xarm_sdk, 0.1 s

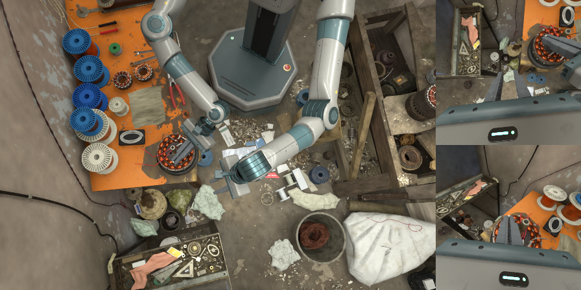R 817 54 837, 78 -24 -58, -30 -95 0, 4. L 827 235 881, 35 -29 -89, -64 -77 0, 30. Camera 892 283 1897, -19 -12 -97, -52 85 0
right.set_servo_cartesian([817.1, 53.5, 836.5, -179.7, -54.6, -17.7])
right.set_gripper_position(27)
left.set_servo_cartesian([827.2, 235.1, 880.6, -180.0, -27.0, -39.9])
left.set_gripper_position(200)

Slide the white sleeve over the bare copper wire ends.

right.set_servo_cartesian([816.1, 54.2, 824.5, -180.0, -53.4, -17.4])
right.set_gripper_position(0)
left.set_servo_cartesian([827.9, 235.2, 879.9, -180.0, -27.0, -39.9])
